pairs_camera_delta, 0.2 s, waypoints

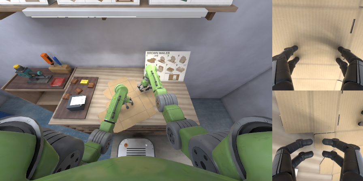R 71 -8 894, -19 60 77, -88 25 -41, 22, tips 18 -19 131, 18 19 130, -18 19 130, -18 -19 130. L -100 135 818, 0 54 84, -90 37 -23, 109, tips 18 63 147, 18 -62 147, -18 -62 147, -18 63 146. Base. Head 0 57. Camera 776, 0 -54 -84

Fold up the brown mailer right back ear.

R: position x=+0 y=+0 z=+1 rotation rx=-0.1 ry=+0.0 rz=+0.0 thumb thumb_x=+0 thumb_y=-1 thumb_z=+0 index index_x=+0 index_y=+1 index_z=+0 middle middle_x=+0 middle_y=+1 middle_z=+0 ring ring_x=+0 ring_y=-1 ring_z=+0 | L: position x=-1 y=+6 z=+7 rotation rx=-0.3 ry=+0.0 rz=+0.0 grip=+2 thumb thumb_x=+0 thumb_y=-1 thumb_z=+0 index index_x=+0 index_y=-2 index_z=+0 middle middle_x=+0 middle_y=+0 middle_z=+0 ring ring_x=+0 ring_y=-1 ring_z=+0 | base forward=+0 left=+0 turn_left=+0.0 | head pan=+0.0 tilt=-0.1
